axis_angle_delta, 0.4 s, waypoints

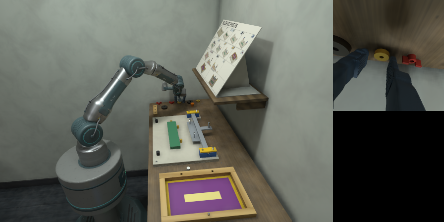R 555 530 826, 3 60 -80, -98 16 8, 40. Base. Camera 404 -855 1491, 4 88 -48, 100 -7 -6

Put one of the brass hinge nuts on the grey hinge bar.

position: 0.2 0.4 -0.7; rotation: -0.37 0.71 0.60 0.5
base: 0.0 0.0 0.0
